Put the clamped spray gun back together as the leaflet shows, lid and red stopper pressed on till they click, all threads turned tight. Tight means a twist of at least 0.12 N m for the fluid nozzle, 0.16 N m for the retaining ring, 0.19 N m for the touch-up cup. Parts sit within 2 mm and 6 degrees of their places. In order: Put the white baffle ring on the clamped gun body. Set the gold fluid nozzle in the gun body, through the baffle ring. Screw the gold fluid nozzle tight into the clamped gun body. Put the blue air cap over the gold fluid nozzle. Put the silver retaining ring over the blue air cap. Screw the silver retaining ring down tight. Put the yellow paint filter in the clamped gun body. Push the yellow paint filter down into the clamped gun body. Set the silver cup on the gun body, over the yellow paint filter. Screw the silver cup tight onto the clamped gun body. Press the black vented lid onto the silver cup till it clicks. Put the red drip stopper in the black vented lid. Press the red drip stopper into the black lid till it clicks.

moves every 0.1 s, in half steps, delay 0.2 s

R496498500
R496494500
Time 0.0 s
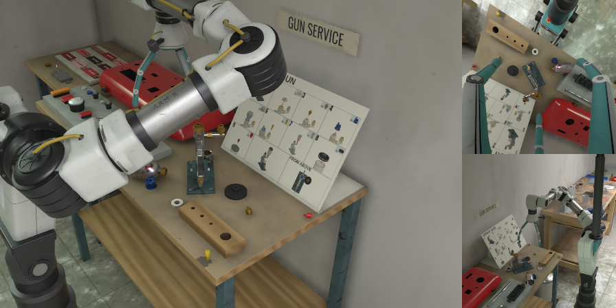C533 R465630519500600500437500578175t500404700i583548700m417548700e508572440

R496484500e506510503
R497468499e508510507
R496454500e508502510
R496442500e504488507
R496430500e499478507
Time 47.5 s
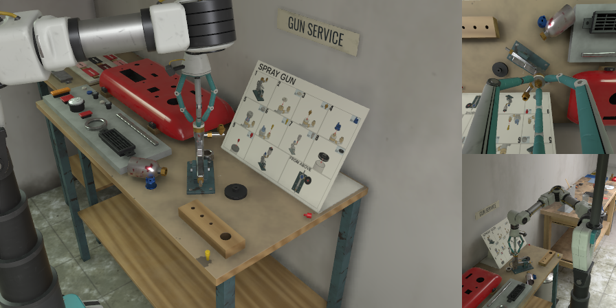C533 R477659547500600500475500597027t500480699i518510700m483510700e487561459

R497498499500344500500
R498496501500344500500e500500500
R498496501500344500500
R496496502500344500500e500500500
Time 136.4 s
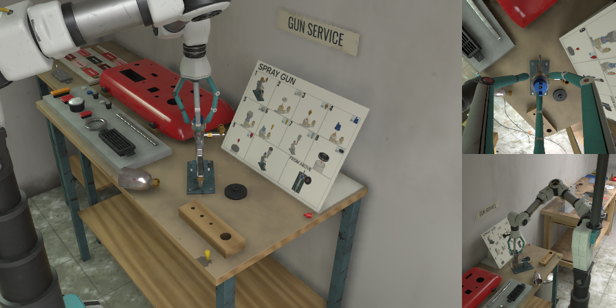C533 R477661546500600500590500457052t500468699i528516700m472517699e484548465

hold
R497468499
R497440495
R500424468e498460451
R503434432e501462419
R506470391500488500500e506482387
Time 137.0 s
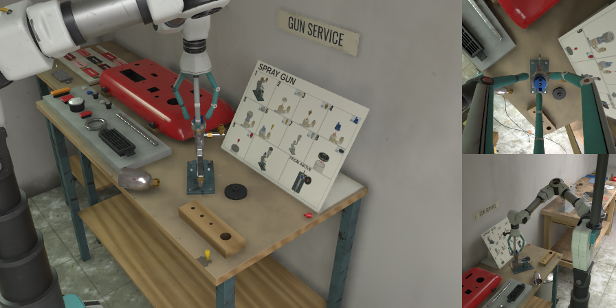C533 R477656546500600500590500457053t500467699i528516700m472517699e484546463

R510508364500474500500e511514366
R512540352498458501500e514554348
R513554349498444501500e509582342
R511562350498434501500e498594339
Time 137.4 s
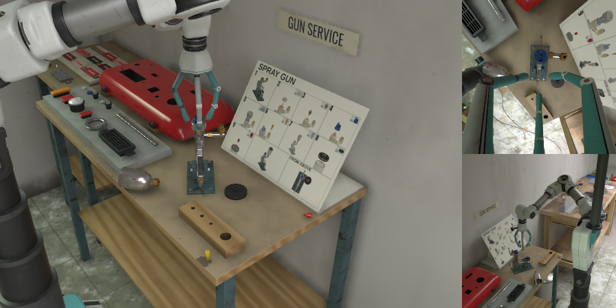C533 R479652529501600500594500465053t500467699i528516700m472517699e485542448

R511564350500426500500e482600339
R509564351500422500500e466588340
R509562351499418498500e451584342
R512562352499418498500e438570351
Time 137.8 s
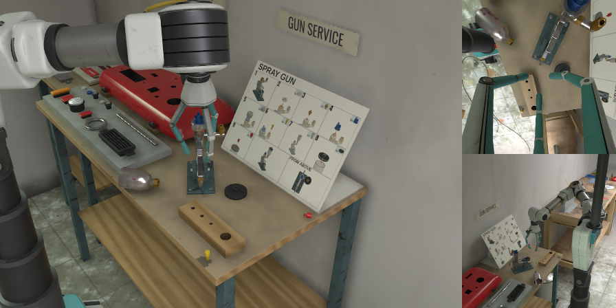C533 R481662505500600500600500501053t500467699i528516700m472517699e485556422

R512564352497420499500
R511564350498426501500e416556364
R510564353498430501500e411544376
R510564357500442500500e408536387
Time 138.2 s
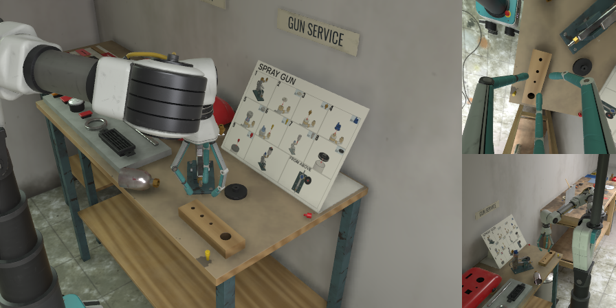C533 R484673480500600500590500544053t500467699i528516700m472517699e476568397

R510562369499454498500
R507558398499472498500
R503550432
R501534465
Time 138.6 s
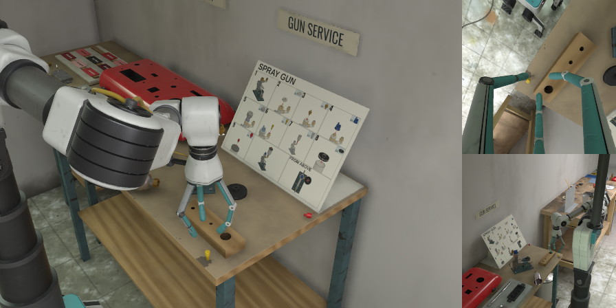C533 R486684458500600500571500570053t500467699i528516700m472517699e463574379

hold
hold
hold
hold
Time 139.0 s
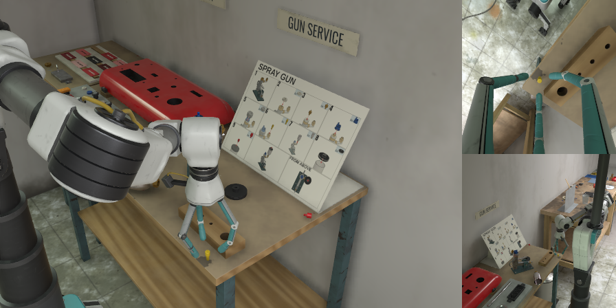C533 R487689451500600500569500573053t500467699i528516700m472517699e458575374

R498504501t500505500i495497500m504497500
R499512503t500511500i490495500m509494500
R498518501t500511500i489494500m510494500
R498520501t500501500i498499500m501500500
R497518499t500504499i493496498m506496498
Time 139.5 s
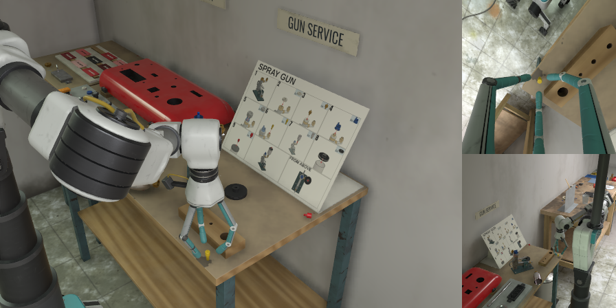C533 R487691451500600500569500573037t500476699i521512700m478513699e459575375

R498514501t500502500i498499500m502499500
Rt500504500i497498500m503498500
R498502501t500499501i501501501m498501501
Rt500503499i494497498m505497499
